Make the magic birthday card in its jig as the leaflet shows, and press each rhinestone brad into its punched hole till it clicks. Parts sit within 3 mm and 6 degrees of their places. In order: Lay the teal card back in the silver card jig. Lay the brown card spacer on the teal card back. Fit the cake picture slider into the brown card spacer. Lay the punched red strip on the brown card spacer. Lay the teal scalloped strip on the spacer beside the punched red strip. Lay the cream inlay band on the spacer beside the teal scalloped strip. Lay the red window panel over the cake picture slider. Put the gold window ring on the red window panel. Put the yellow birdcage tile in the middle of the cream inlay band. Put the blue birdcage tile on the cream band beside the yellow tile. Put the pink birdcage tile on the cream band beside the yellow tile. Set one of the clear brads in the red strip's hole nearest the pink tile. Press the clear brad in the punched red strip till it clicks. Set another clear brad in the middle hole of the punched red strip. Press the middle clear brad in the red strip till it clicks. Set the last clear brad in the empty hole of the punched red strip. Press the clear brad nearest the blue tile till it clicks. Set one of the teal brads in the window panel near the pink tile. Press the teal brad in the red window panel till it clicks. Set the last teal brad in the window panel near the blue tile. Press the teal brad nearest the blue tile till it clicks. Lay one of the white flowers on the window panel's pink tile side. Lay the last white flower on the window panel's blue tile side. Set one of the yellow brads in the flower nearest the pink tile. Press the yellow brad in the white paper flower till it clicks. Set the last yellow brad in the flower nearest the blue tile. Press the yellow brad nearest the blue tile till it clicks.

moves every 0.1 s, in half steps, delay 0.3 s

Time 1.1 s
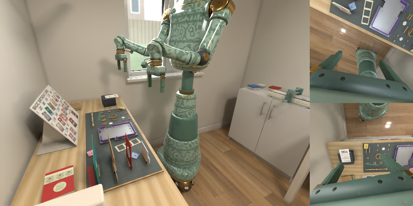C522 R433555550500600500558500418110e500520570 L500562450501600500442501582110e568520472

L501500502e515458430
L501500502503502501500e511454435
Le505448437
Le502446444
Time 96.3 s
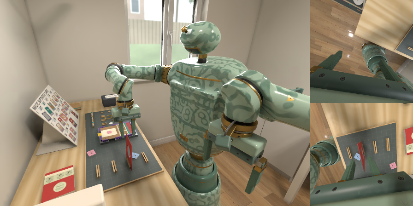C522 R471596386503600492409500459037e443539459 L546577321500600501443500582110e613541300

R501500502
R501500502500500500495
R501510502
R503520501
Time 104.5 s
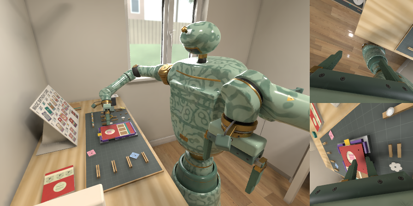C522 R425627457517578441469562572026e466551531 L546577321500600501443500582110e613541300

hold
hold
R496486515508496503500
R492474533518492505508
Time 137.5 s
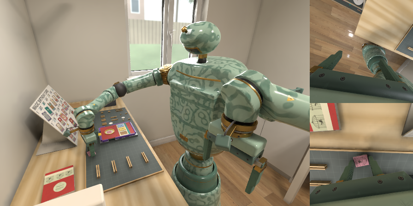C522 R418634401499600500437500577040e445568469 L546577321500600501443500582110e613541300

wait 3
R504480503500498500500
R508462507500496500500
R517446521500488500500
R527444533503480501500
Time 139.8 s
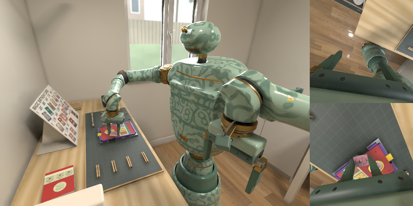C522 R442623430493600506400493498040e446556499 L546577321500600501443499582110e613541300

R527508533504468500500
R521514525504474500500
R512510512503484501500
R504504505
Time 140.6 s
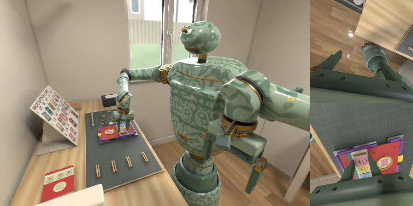C522 R452625441489599507409493458040e450554508 L546577321500600501443500582110e613541300

R501516502
R500514500
R502510499499500498500
R502506499
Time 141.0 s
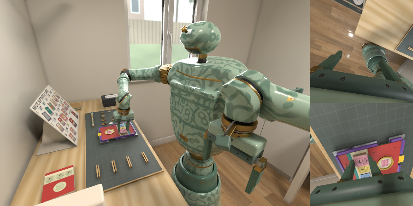C522 R452626442489599507409493459040e450555508 L546577321500600501443500582110e613541300

R503504501496500495500
R504504500494500492500
R503504501491500486500
R501504502489500487500
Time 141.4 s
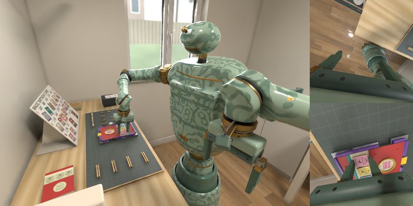C522 R452629441490599507409494459040e450556508 L546577321500600501443500582110e613541300

R500502500492500493500
R500500500496500497500
hold
hold
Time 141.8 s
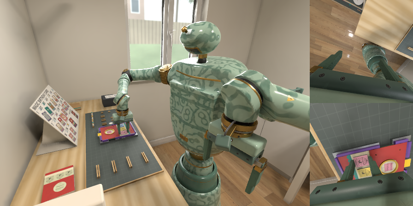C522 R453629441498600501409498459040e452556511 L546577321500600501443500582110e613541300

hold
R500500500500500500506
hold
hold
R501500502
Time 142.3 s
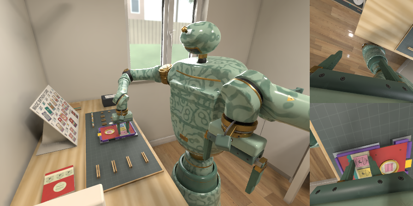C522 R453630441499600499409499459040e452556512 L546577321500600501443500582110e613541300

hold
R501496502
R501492502
R500488500
R502488499
hold
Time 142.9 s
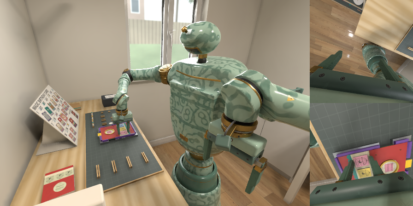C522 R453629441499600499409499459046e452556512 L546577321500600501443500582110e613541300

hold
hold
R482480509500506500500
R460464519500514500497
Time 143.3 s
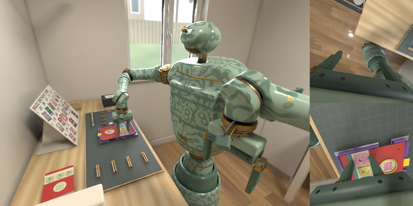C522 R453628441499600499409499459046e452555513 L546577321500600501443500582110e613541300

R433470532500520500500
R411490541502524499497
R397498545500526500500
R396500548500526500497
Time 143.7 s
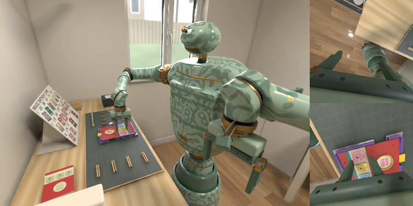C522 R449624443499600499407499463042e453553515 L546577321500600501443500582110e613541300

R396498548501526502500
R396498548501526502497
R396500548501526502500
R398502547501526502497
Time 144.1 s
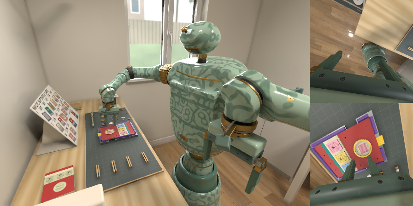C522 R429623452500600499402500481036e456552518 L546577321500600501443500582110e613541300

R405508542501526502500
R420514536499522503497
R451512523501514502500
R482504509501504502497
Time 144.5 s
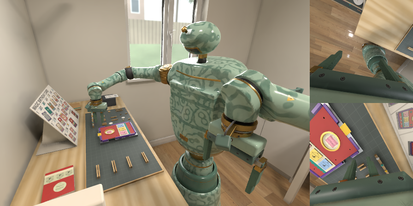C522 R407623462500600500400500499030e454552516 L546577321500600501443500582110e613541300

R497500499501500502500
hold
R502502499
R502510499
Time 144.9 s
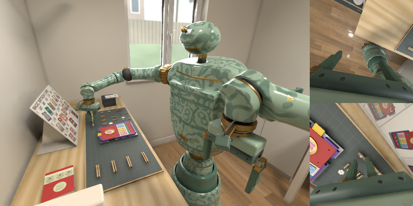C522 R396625467500600500401500510024e452554511 L546577321500600501443500582110e613541300

R501520497
R500528496
R499528494
R501520497
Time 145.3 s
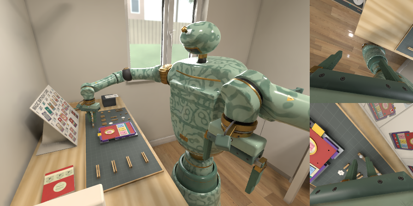C522 R396626467500600500401500510024e451554511 L546577321500600501443500582110e613541300

R502512499
R500504500
hold
hold
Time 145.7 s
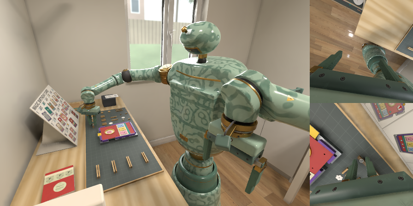C522 R396631466500600500401500510024e451556509 L546577321500600501443500582110e613541300

R501498502500500500496
hold
R500500500500500500496
hold
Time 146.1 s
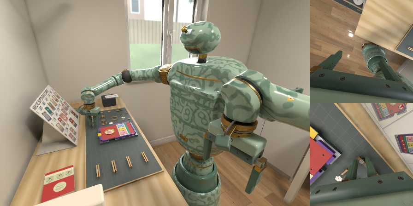C522 R396632466500600500401500510024e451557509 L546577321500600501443500582110e613541300

R502500499500500500496
hold
R501498502500500500497
hold
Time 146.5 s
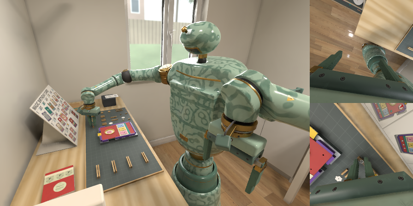C522 R396632466500600500401500510017e451557509 L546577321500600501443500582110e613541300

R500498500500500500497
hold
hold
hold
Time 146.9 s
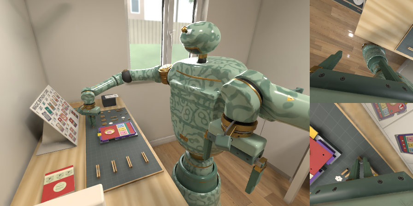C522 R396632466500600500401500510011e451556509 L546577321500600501443500582110e613541300

R503486501
R508470498
R529458495
R555456489
R576470483
R592488480
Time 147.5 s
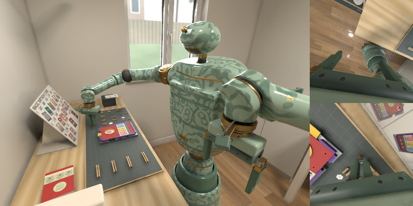C522 R397628465500600500401500510011e452554512 L546577321500600501443500582110e613541300

R600498478
R600500478
R602500477
R603500479
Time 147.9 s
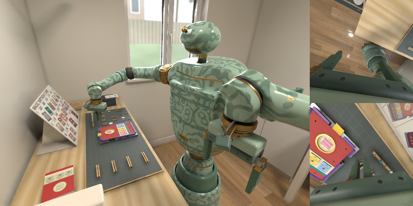C522 R411623462499600500401499510011e456552518 L546577321500600501443500582110e613541300

R600500478
R600500478
R602500477
R600502478
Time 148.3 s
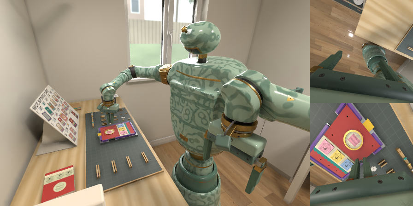C522 R432623458499600500401499510011e460551524 L546577321500600501443500582110e613541300

R591510481e490506485
R574518484
R544512490
hold
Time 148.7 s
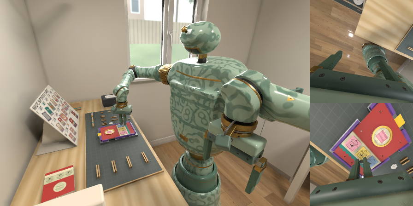C522 R453623453499600500401499510011e460552524 L546577321500600501443500582110e613541300

R504500500
hold
hold
R501502497
